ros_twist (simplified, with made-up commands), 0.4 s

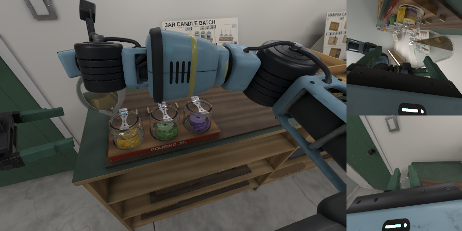R 655 93 262, 92 33 -19, 34 -94 0, 22. L 487 151 173, 36 -90 -25, 93 37 0, 108. Base. Head -16 42. Camera 212 -23 404, 71 -20 -68, -28 -96 0

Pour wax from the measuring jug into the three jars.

right_twist: {linear: {x: 0.000, y: 0.000, z: 0.000}, angular: {x: 0.01, y: -0.02, z: 0.00}}
right_gripper: {position: 0.000}
left_twist: {linear: {x: 0.000, y: 0.000, z: 0.000}, angular: {x: 0.00, y: 0.00, z: 0.00}}
left_gripper: {position: 0.108}
cmd_vel: {linear: {x: 0.000, y: 0.000}, angular: {z: 0.000}}
head: {pan: 0.00, tilt: 0.00}
